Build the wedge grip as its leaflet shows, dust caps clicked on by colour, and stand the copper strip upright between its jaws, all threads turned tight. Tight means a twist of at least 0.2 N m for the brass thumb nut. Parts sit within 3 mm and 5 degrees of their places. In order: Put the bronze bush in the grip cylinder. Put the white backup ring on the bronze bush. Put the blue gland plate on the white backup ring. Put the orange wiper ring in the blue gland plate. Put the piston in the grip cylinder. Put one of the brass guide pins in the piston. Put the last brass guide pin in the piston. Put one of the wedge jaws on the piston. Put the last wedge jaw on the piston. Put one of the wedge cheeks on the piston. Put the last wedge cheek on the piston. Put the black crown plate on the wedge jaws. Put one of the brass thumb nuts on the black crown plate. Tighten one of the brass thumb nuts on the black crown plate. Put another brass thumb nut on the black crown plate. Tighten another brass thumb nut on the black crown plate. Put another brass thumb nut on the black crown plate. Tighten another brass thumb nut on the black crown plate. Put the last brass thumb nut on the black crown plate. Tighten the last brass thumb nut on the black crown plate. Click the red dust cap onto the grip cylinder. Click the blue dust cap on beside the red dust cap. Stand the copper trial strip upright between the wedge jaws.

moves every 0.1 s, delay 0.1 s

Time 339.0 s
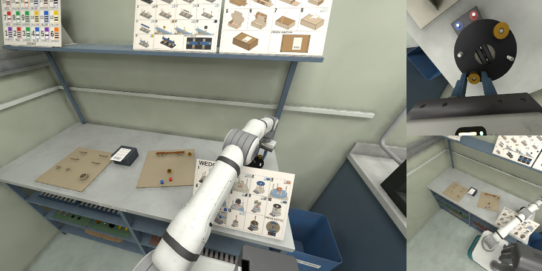C536 R581661422500600500415500552031e528581349 E423536

R500500500500446500500
R499500500500446500500
R499500500500446500500
R500500500500445500500
R500500500500445500500
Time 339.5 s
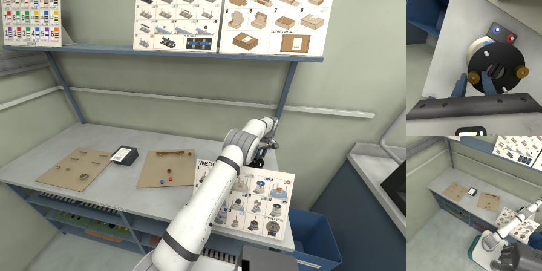C536 R581661422500600500409500459031e528581349 E423536

R500500500500446500500
R500500500500446500500
R500499500500446500500
R500500500500446500500
R500500500500448500500
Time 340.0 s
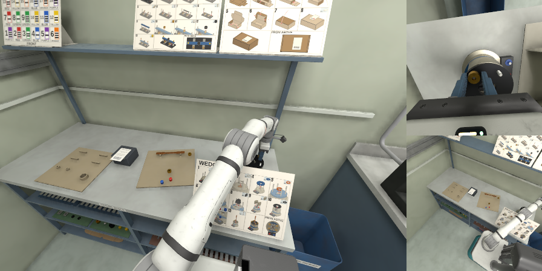C536 R581661422500600500494500400031e528581349 E423536

R500500500500458500500
R500500500500471500483
R500500500500484500500
hold
R499499500500499500500
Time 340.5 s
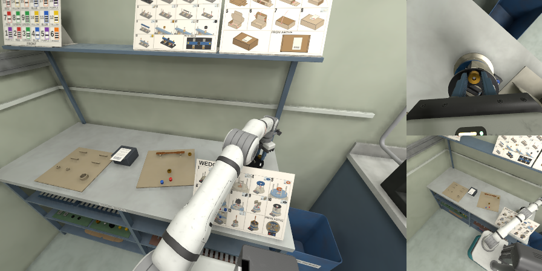C536 R581661422500600500548500412026e528581349 E423536

hold
hold
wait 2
R499499500500510500500
R499499500500522500500
R499499500500536500500
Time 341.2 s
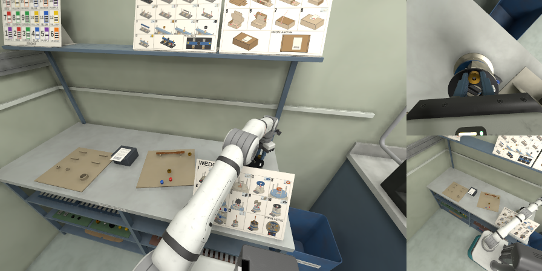C536 R581661422500600500540500408025e528581349 E423536

R499499500500547500500
R499499500500553500500
R499499500500555500500
R499499500500555500500
R499499500500554500500
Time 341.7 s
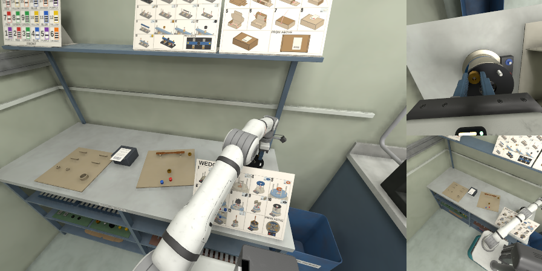C536 R581661422500600500464500407025e528581349 E423536

R499499499500554500500
R499499499500554500500
R499499499500555500500
R499499499500555500500
R499499499500554500500
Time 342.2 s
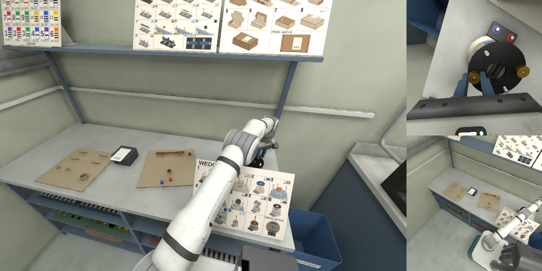C536 R581661422500600500402500478025e528581349 E423536

R499499499499554499500
R499499499499555499500
R499499499500555500500
R499499499500554500500
R499499499500554500500
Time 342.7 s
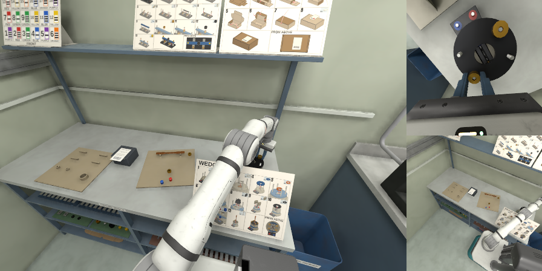C536 R581661422500600500428500570025e528581349 E423536

R499499499500555500500
R499499500500555500500
R499499500500554499500
R499499500500554499500
R499499500500555500500
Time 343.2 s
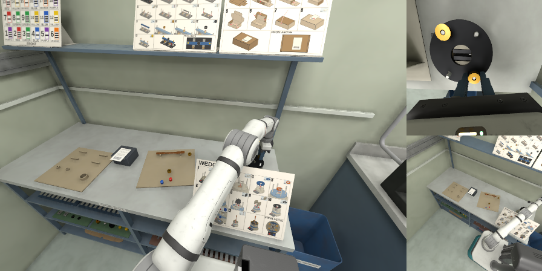C536 R581661422500600500518500598025e528581349 E423536

R499499500500555500500
R499499500500554500500
R499499500500554500500
R499498500500554500500
R499498500500553500500
